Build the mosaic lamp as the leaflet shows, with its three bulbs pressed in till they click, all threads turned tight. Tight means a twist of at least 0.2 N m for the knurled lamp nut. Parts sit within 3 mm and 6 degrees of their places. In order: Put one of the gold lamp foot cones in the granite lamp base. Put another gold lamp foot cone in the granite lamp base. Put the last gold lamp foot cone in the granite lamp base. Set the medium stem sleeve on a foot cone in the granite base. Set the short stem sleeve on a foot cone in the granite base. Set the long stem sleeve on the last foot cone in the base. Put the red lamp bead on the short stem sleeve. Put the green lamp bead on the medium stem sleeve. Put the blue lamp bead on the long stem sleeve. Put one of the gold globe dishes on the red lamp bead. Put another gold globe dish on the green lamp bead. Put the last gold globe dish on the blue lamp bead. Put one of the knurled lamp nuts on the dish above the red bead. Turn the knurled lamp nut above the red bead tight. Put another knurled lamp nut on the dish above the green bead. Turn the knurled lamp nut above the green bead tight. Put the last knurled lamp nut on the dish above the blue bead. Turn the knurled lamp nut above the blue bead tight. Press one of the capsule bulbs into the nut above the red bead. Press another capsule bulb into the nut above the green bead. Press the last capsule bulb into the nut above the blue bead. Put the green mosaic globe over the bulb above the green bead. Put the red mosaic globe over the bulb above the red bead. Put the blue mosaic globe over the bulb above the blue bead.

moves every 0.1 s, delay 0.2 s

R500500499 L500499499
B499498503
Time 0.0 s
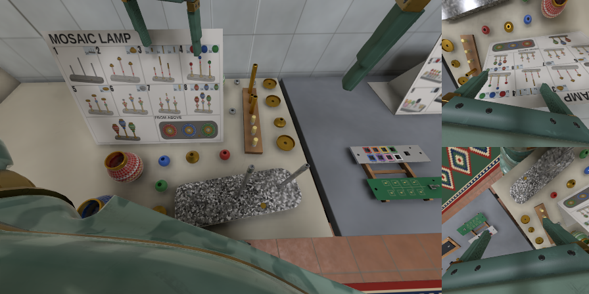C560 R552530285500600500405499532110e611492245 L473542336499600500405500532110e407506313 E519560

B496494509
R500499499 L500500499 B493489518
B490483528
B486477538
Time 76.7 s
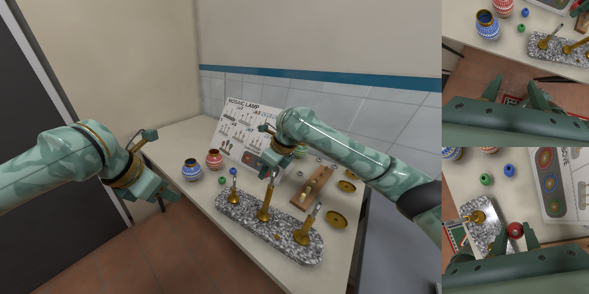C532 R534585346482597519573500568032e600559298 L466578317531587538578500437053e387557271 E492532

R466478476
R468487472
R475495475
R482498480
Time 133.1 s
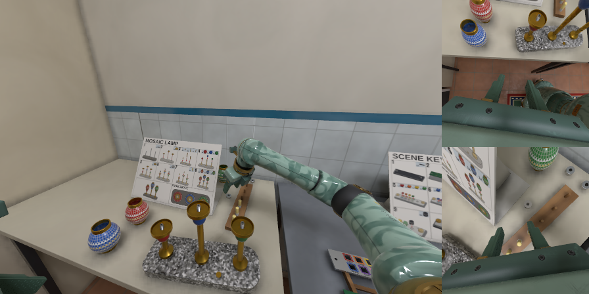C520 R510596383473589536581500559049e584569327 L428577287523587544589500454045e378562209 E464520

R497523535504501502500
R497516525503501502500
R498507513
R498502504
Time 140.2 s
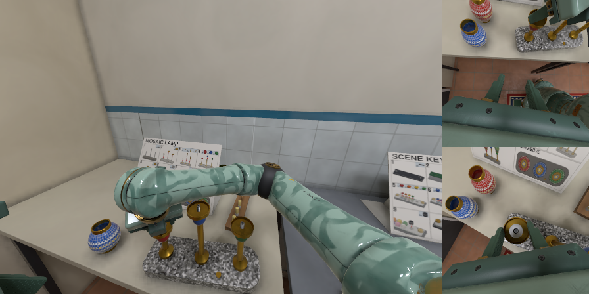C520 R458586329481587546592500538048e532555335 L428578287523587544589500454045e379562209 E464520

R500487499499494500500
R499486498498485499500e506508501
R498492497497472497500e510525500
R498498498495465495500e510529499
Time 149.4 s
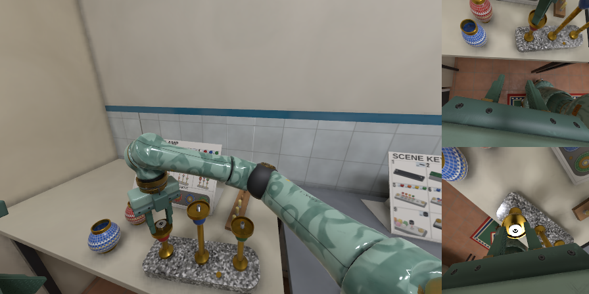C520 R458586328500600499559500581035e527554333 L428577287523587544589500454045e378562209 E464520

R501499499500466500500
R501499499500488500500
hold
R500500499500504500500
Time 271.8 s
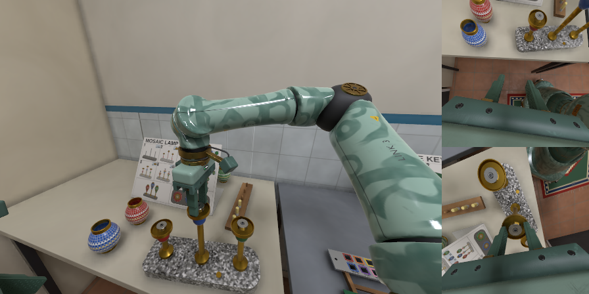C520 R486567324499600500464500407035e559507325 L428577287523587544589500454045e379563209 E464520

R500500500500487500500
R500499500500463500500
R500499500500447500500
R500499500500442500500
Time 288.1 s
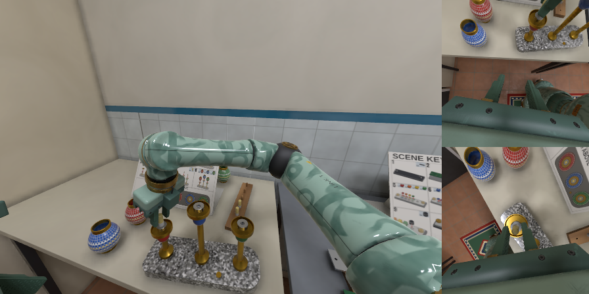C520 R458577328478597513553500585030e540539336 L428578287523587544589500454045e379563209 E464520

R521483518497524497500
R533497527496532496500
R539508532496532496500
R539513532497529498500
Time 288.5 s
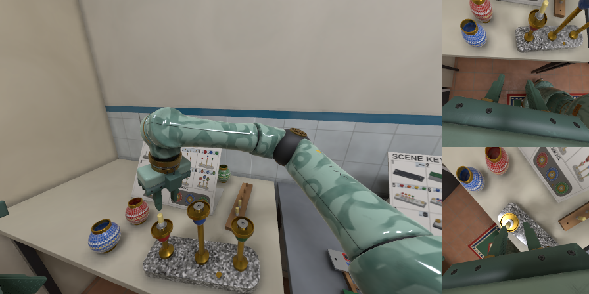C520 R467570335487598515578501563034e545530335 L428578287523587544589500454045e379563209 E464520

R539517532499525499500
R539520532500522499500
R539521531501521499500
R538521531501519500500
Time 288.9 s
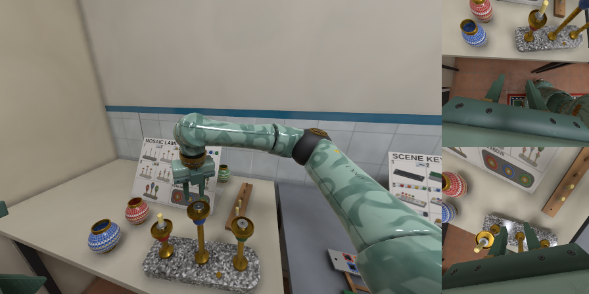C520 R483577349494599516596501529034e558533335 L428578287523587544589500454045e379563209 E464520

R537522530502517500500
R537522530503516500500
R538522530503515500500
R538523529504515500500
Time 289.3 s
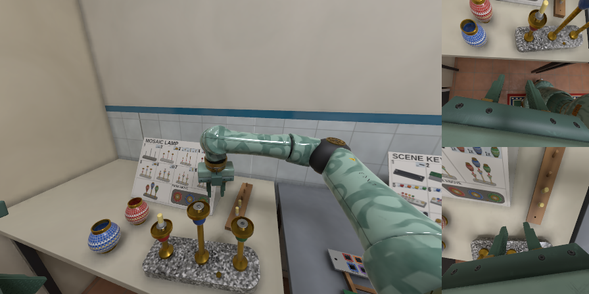C520 R499587362499598519600501503034e570539334 L428578287523587544589500454045e379563209 E464520

R536522528504513499500e521508494
R534520526504511499500
R528515521503509499500
R521511515502506499500
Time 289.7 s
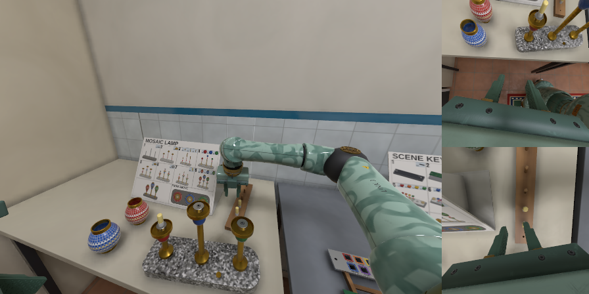C520 R515596374504597524599500483034e579543332 L428578287523587544589500454045e379563209 E464520

R511505508502503500500
R503501502501501500500
hold
hold
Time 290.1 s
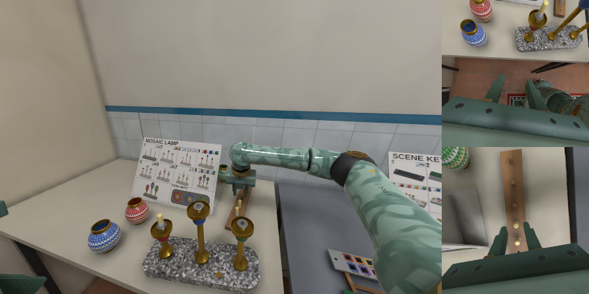C520 R520600379506597525597500477034e581545331 L428577287523587544589500454045e379563209 E464520

R500508500
R500517501
R500522501
R500521500
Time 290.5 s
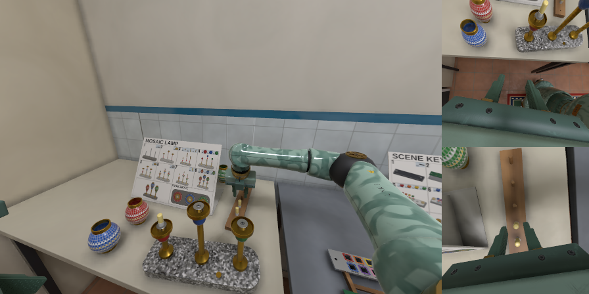C520 R520603379506597525597500477034e581546331 L428578287523587544589500454045e379563209 E464520

R500519499
R500516499
R500509499
hold
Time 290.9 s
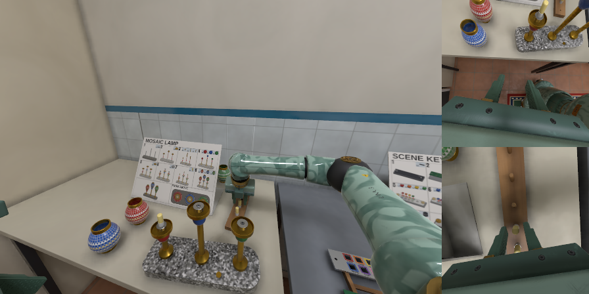C520 R520612379506597525597500477034e581550332 L428577287523587544589500454045e379563209 E464520

hold
hold
R500500500500500500466
hold
hold
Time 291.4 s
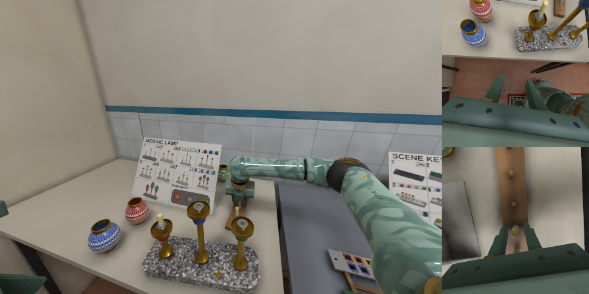C520 R520613379506597525597500477022e580550332 L428578287523587544589500454045e379563209 E464520

hold
R500493499500499500500
R500483499500498500500
R501472495500493500500
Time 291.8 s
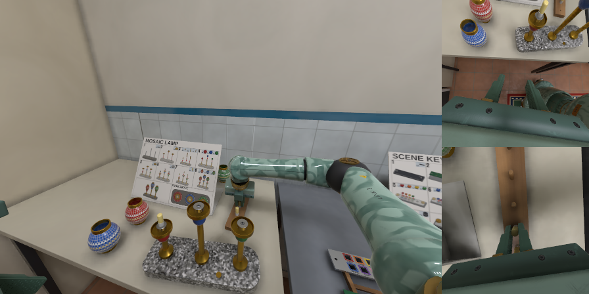C520 R520613379506597525597500477014e581550332 L428578287523587544589500454045e379563209 E464520

R501463488500485500500
R501458478500477500500
R501457469499471500500
R501460462499468500500
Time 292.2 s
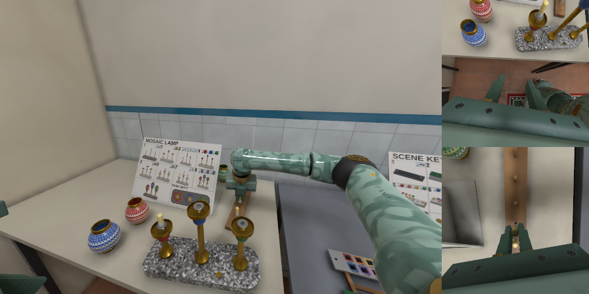C520 R520600376501596527600500493014e586546329 L428578287523587544589500454045e379563209 E464520

R501463458499465500500
R500465456499462499500
R499465454499460499500
R497467452499459500500
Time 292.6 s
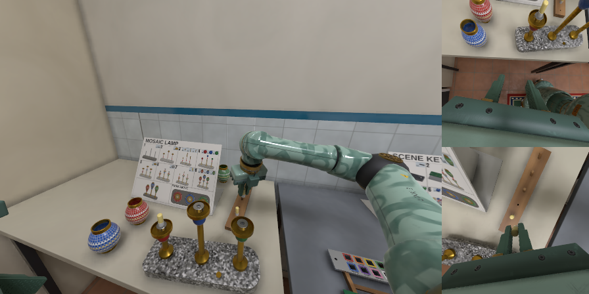C520 R520583359489596525591500541014e595543323 L428578287523587544589500454045e379563209 E464520

R496470450498459500500e509492493
R495476448498460499500
R495483447499462499500
R495491452499469500500
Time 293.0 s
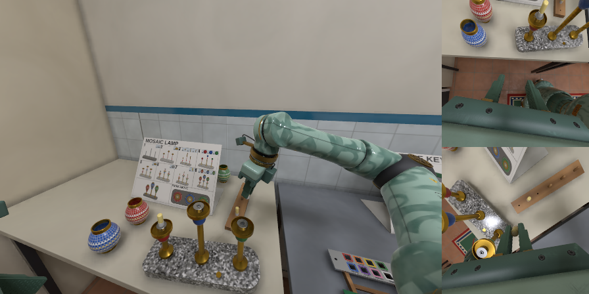C520 R519570339478596515553500585014e599541321 L428578287523587544589500454045e379563209 E464520

R496496463499478500500
R497499475499487500500
R499500488499494500500
hold
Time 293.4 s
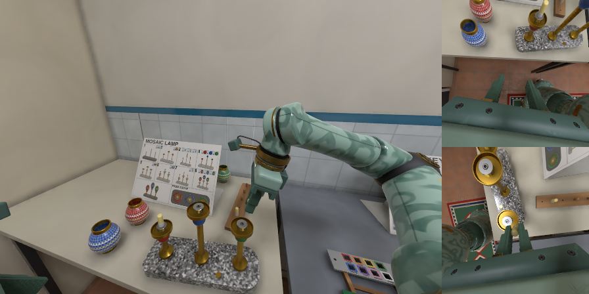C520 R517567322474597505515499599014e599540321 L428578287523587544589500454045e379563209 E464520

hold
R493501500
R487503500
R488506500
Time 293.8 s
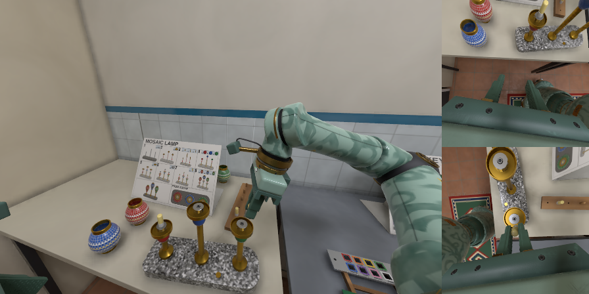C520 R517567320474597504512500599014e598540321 L428578287523587544589500454045e379563209 E464520

R494507500
R498508500
R500508500
R500505499
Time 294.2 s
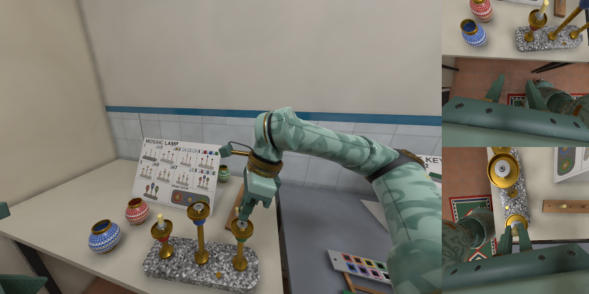C520 R512570320474597503512500599014e595540323 L428578287523587544589500454045e379563209 E464520

R501502499
hold
hold
R500503500
